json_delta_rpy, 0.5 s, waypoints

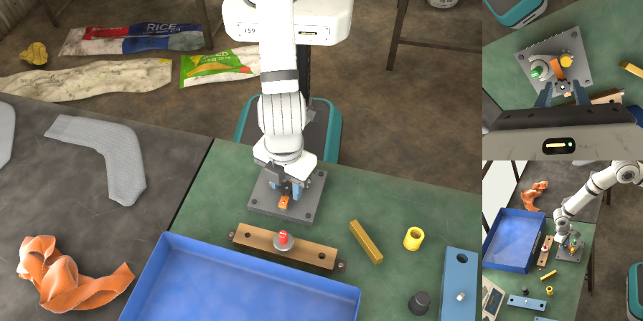R 647 133 61, 0 0 -100, 39 92 0, 40. Camera 1109 231 792, -56 -22 -80, -22 97 -12

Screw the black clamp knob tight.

{"arm": {"position": {"x": -0.4, "y": 0.4, "z": 0.6}, "rotation": {"roll": 0.1, "pitch": -0.1, "yaw": 66.2}}}
